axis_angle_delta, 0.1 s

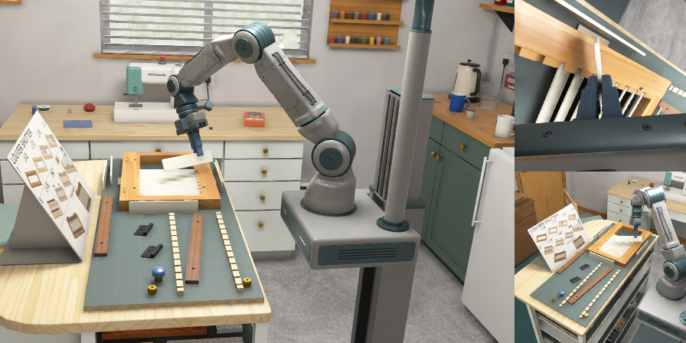R 411 -283 110, -23 40 -89, -50 73 46, 4. Base. Camera 624 1550 708, -21 -92 -33, -98 20 6

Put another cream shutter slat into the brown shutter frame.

position: 2.2 -4.9 -0.2; rotation: 0.40 0.18 -0.90 18.4; gripper: 0.0
